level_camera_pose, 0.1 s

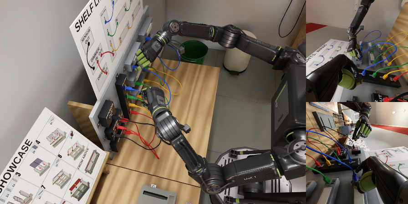R -104 759 763, -75 65 -12, -15 -34 -93, 16, tips 16 26 124, 15 69 125, 7 44 68, -10 41 61, -22 40 55. L -68 751 574, -63 62 47, -24 41 -88, 7, tips 15 -31 124, 15 -63 126, 6 -43 75, -10 -40 66, -21 -39 60. Base. Camera 1066, -4 80 60, 100 5 0
R474690441425565488485466407016t500500500i500500500m500500500r500500500l500500500 L483688393437562547476541412007t500500500i500500500m500500500r500500500l500500500 B500500500

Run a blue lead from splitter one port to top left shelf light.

R475689441425565488485466407015t500500501i500499500m499500503r500500502l501500501 L483688393437562547476541412008t500500499i500499500
